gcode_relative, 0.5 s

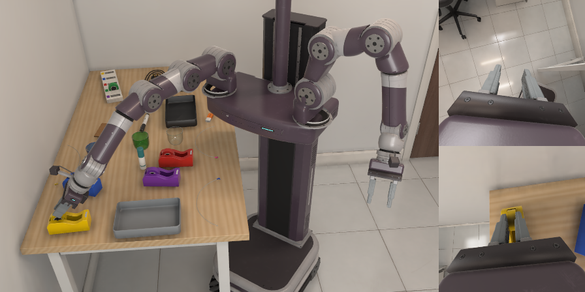R 701 -399 860, 45 -48 -75, -74 -67 -2, 18. L 189 480 939, 50 12 -86, 22 -97 -1, 46. Base. Camera 1268 691 1895, -65 -48 -59, -57 82 -4

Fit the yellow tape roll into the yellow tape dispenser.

T1 G91 G1 X-0.3 Y-0.1 Z-4.9 A0.0 B0.0 C0.0 S0.0
